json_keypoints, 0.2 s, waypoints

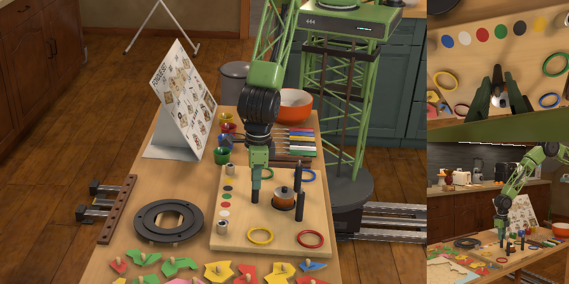R 1024 67 78, 0 0 -100, -90 -44 0, 28. Base. Camera 2158 504 885, -78 -39 -49, -45 89 0
{"arm": {"points": [1024.3, 66.5, 198.0, 1045.2, 77.4, 77.9, 1002.5, 56.3, 78.0]}, "base": [0.0, 0.0, 0.000]}

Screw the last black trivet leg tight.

{"arm": {"points": [1023.9, 66.3, 197.9, 1039.8, 83.6, 77.9, 1006.8, 49.2, 78.0]}, "base": [0.0, -0.1, 0.000]}
